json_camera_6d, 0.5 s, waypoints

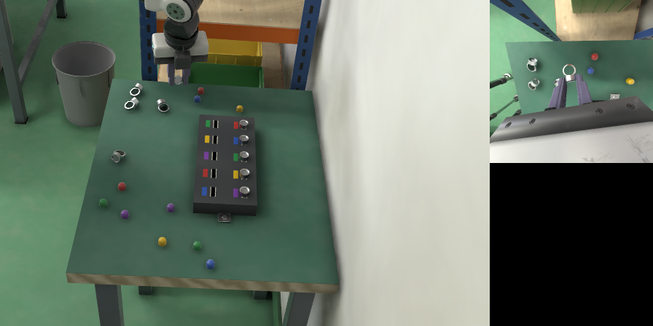R -147 -186 1385, -13 56 82, 97 -10 22, 19. Camera 1701, 8 -72 -69
{"arm": {"position": [-0.147, -0.186, 1.385], "rotation": [-0.200, -0.822, 0.534, 0.972, -0.096, 0.217], "gripper": 0.019}}

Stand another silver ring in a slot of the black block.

{"arm": {"position": [-0.102, -0.160, 1.351], "rotation": [-0.756, -0.255, 0.602, 0.637, -0.496, 0.590], "gripper": 0.018}}
